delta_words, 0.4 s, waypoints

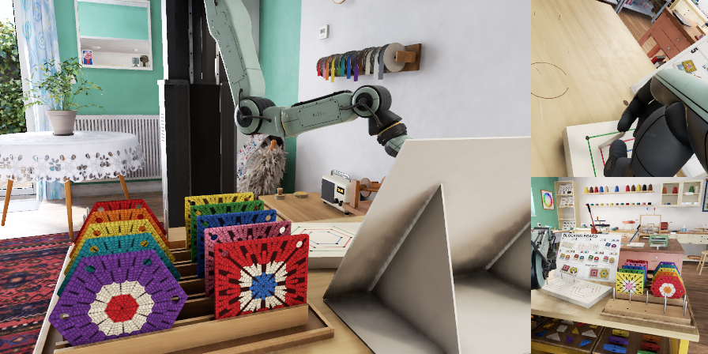R 345 233 801, 0 100 0, 80 0 -60, 4, tips 22 39 129, 24 72 131, 8 52 86, -13 48 77. Camera 304, 0 20 98, 100 -2 0

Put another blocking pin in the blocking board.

R left 6 up 37 near 1 tipaway 0 close 1t500501500i500501499m499500503r500500501
